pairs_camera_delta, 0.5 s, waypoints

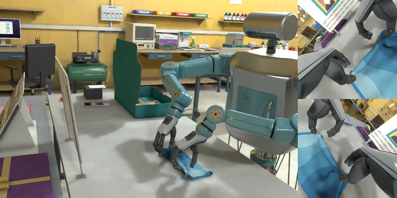R 70 206 1228, -1 95 30, -72 20 -66, 39, tips 15 20 124, 21 74 125, 4 74 125. L 133 244 1095, 0 96 28, 98 -5 20, 39, tips 15 -20 124, 21 -74 126, 4 -74 125. Base. Camera 568, 5 -96 -27

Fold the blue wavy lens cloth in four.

R: position x=-1 y=+25 z=+7 rotation rx=-0.1 ry=+0.2 rz=+0.0 thumb thumb_x=+0 thumb_y=+0 thumb_z=+0 index index_x=+0 index_y=+0 index_z=+0 middle middle_x=+0 middle_y=+0 middle_z=+0 | L: position x=-2 y=+26 z=+7 grip=+1 thumb thumb_x=+0 thumb_y=+0 thumb_z=+0 index index_x=+0 index_y=+0 index_z=+0 middle middle_x=+0 middle_y=+0 middle_z=+0
